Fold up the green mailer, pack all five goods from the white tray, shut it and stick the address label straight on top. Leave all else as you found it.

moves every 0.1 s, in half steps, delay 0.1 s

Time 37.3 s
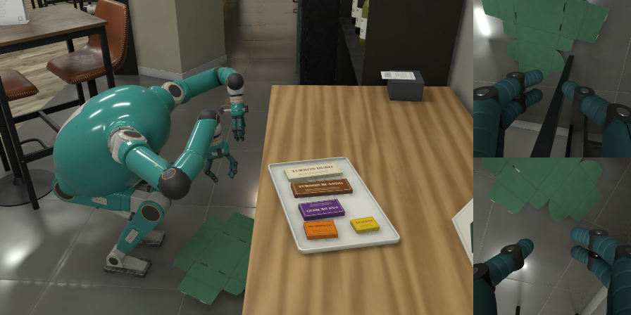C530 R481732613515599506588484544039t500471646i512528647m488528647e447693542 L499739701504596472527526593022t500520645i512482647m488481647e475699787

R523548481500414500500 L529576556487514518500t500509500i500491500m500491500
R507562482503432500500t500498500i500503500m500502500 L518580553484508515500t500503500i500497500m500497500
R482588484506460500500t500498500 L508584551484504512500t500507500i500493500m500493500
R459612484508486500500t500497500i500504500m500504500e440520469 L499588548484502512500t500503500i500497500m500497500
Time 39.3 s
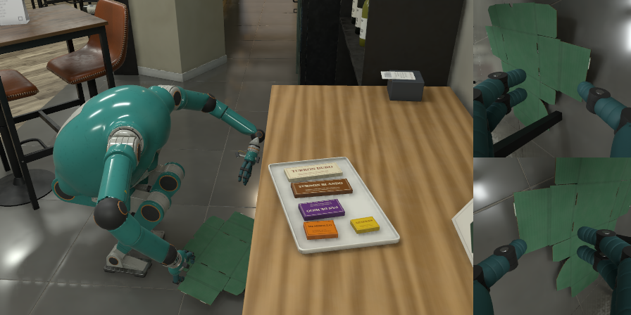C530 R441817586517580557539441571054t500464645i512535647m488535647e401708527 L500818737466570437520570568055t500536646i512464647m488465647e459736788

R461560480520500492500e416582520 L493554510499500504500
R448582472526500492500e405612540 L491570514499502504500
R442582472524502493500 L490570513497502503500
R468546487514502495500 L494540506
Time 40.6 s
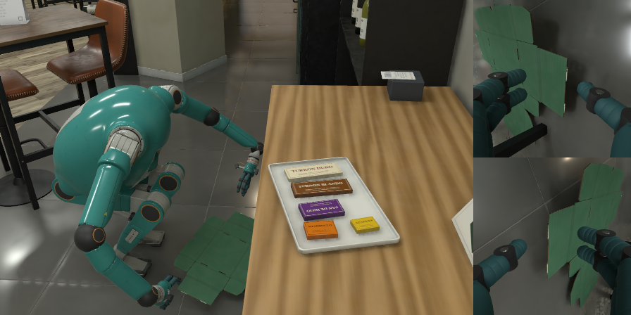C530 R429837580523565572534425557054t500464645i512535647m488535647e380734536 L498835740464568436519573566055t500536646i512464647m488465647e462748776

R522532548491532520500e500518508 L489556466508472511500
R527540557490534521500 L485568456511468511500
R527540554491528517500 L484564457511470511500
R526542550496518510500 L481558452507482507500
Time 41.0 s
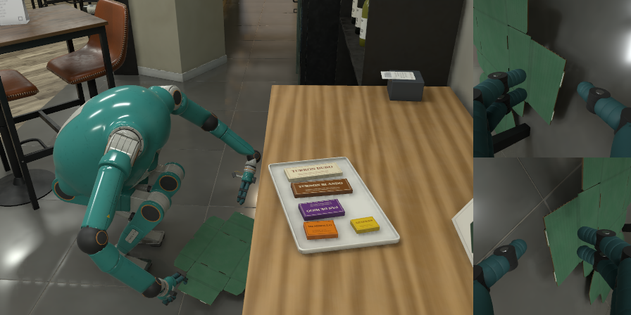C530 R433844589528572564554434551054t500464645i512535647m488535647e381737538 L496846733471569434500569572055t500536646i512464647m488464647e460754773

R522540546t500504500i500497500m500496500 L480550447t500497500i500504500m500504500
R522530543i500496499 L484532449t500495499i500504499m500504499
R521516536t500503500i500496500 L488516456t500497500m500503500
R514506520t500505500i500495500m500495500 L493504473499498499500t500495500i500506500m500505500
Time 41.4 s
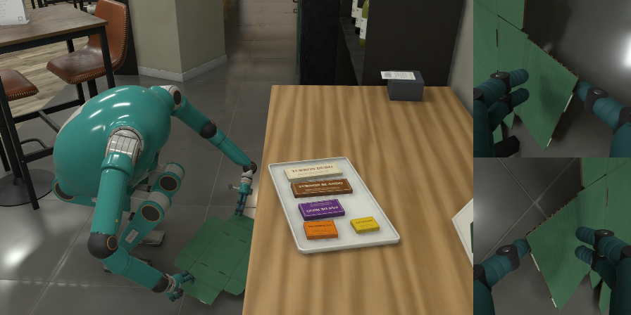C530 R439851598530573561559435549048t500467646i512532647m488532647e386745541 L493855722473570434495568573049t500533645i512468647m488467646e458760766

R504498507501500499500t500509500i500491500m500491500 L497498489497498500500t500492500i500509500m500509500
R501494501503500497500t500503499i500498499m500497499 L501494499494500500500t500494500i500505500m500505500
R500494500504500496500t500509498i500493498m500492498 L501494499494500500500t500493499i500504499m500505499
R503496500504502496500t500516495i500488497m500487497 L500494497496498501500t500486496i500510497m500510497
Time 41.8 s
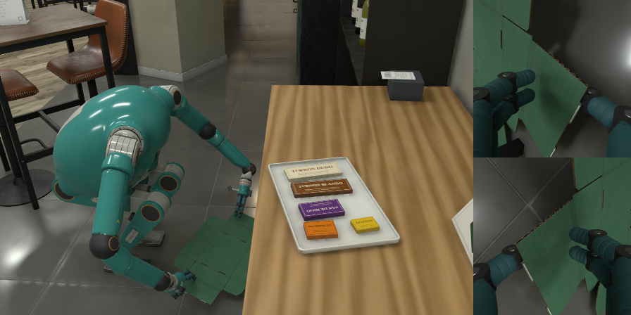C530 R440851600531572562558434548036t500472645i512526646m488526646e387747542 L492855720473568431495570571036t500527645i512474647m488474647e457761766

R501494501504502496500t500518495i500486497m500486497 L499494499493498501500t500485495i500512497m500512497
R504488504509502494500t500517494i500486496m500486496 L500488497489498503500t500482494i500515496m500515496
R504484504511502492500t500511496i500490497m500490497 L501484496487496501500t500485494i500514496m500514496
R501490501507502493500t500512496i500489497m500489497 L503488497492498500500t500487496i500512497m500512497
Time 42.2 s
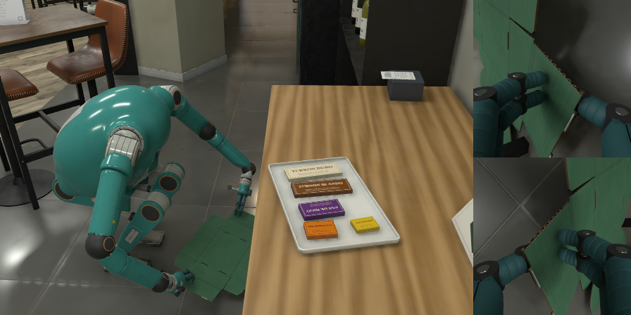C530 R441849601534568565556430544004t500490640i512512642m488513643e383748544 L492853719474563427492574567006t500510640i512488643m488487643e457762765

R500496500503502497500i500491498m500489497 Lt500489496i500509498m500512497
R501500499t500510496i500491498m500488496 Li500509497m500512496
Rt500511495i500490497m500487495 Lt500488495i500510497m500513495
Rt500512495m500487495 Li500510496m500513495
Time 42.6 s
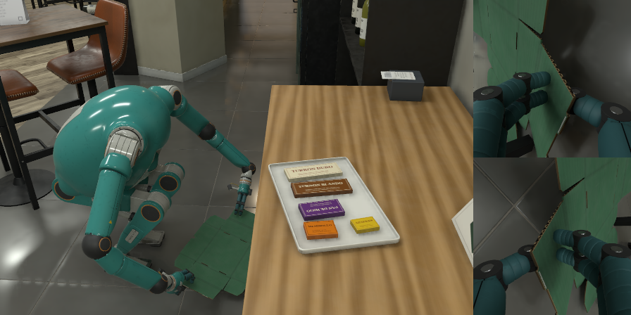C530 R441848601536565567555427541001t500492641i512509643m488511644e380749545 L493852719474561425492576565001t500508641i512491643m488489644e457762765

Ri500490496m500487495 Lt500487494m500513495
Rt500513494 Li500511496m500514495
Rt500514494i500489496m500486495 Lt500487493
Rt500514493m500486494 Lt500486493m500515494
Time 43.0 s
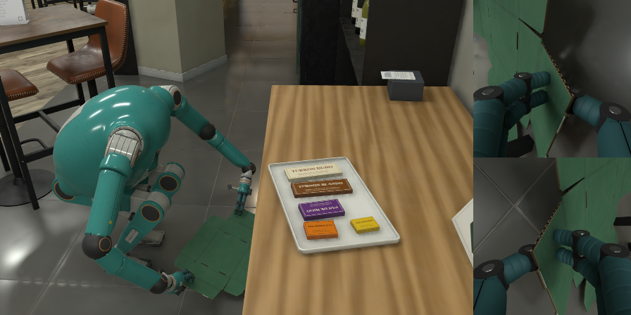C530 R441848601536565567555427541000t500492641i512508644m488510645e380749545 L493852719474561425492576565000t500507641i512491644m488489645e457762765

hold
Rt500515492i500488495m500485493 L499502499i500512495
hold
hold
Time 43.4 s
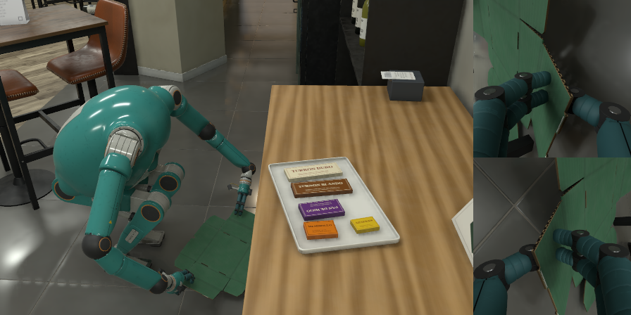C530 R441848601536565567555427541000t500493642i512508644m488510645e380749545 L493852719474561425492576565000t500507642i512491644m488490645e457762765

hold
R503472494504500490500e482486495 L500470497492498497500
R506442492510502479500e450484503 L501438496482494493500
R507430487513502473500e432490516 L503424500475492491500e468476556
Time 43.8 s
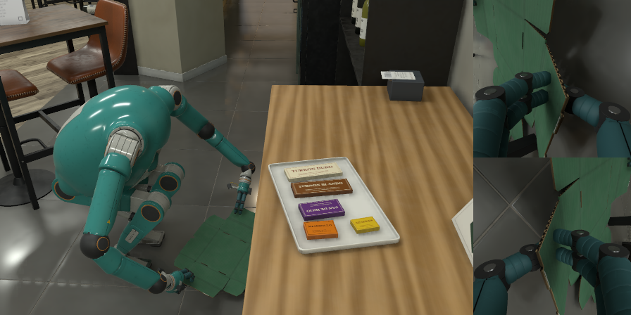C530 R441844600539562568551424540000t500493642i512508644m488510645e379748545 L492847718476558422493579561000t500507642i512491644m488490645e456761767

R507432487516502471500 L504424501470494490500
R507432485517502469500t500514493i500486494m500486494e439508534 L506424500468494490500
R509432483517502469500e447508535 L506424500468494490500t500485493i500513494
R510432485517500472500e457512536 L507424499470494490500
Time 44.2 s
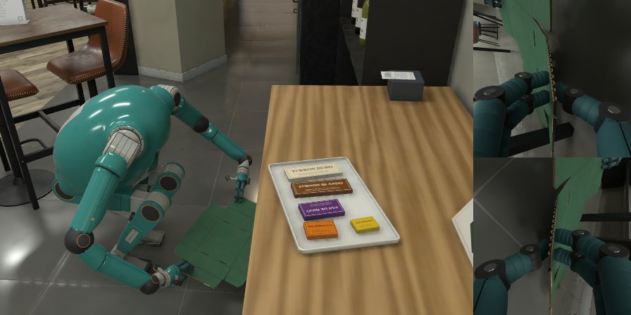C530 R443828598552543574533410529000t500493642i512509645m488507644e365747550 L493831717483541410496590542000t500506642i512491645m488492644e449757777

R512432486516500473500t500515492i500484493 L507424499473496490500i500515493
R512432486512500475500 L507424499476496490500
R512432486509498478500e480500514 L509424497478496488500t500485492i500517492m500513494
R513432487506498480500t500515492i500483492e480500514 L509424497485498487500
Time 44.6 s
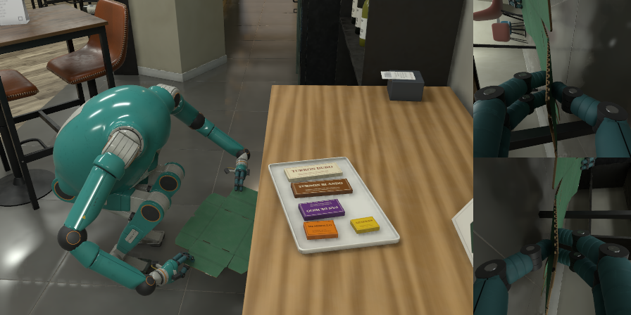C530 R446813595558525578515403520000t500493642i512510645m488507644e358748555 L494814716488525404502597525000t500506642i512490645m488492644e443755782

R513436487503498483500e483490503 L509428497489498489500
R509458492e492490497 L506454500493498493500
hold
L503498503
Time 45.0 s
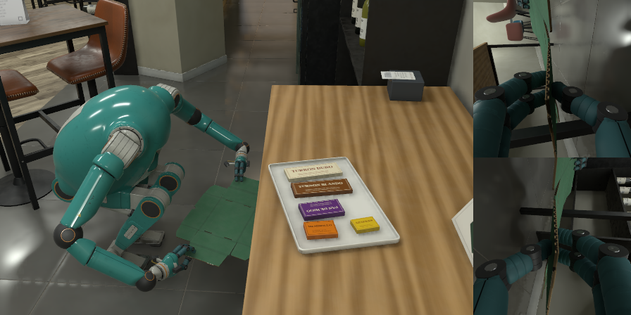C530 R448802593559519579506402519000t500494642i512509646m488507644e354747556 L495802715491519402508598518000t500506642i512490645m488492645e440751786

hold
hold
Ri500482491m500489495 B495498501
B485494502
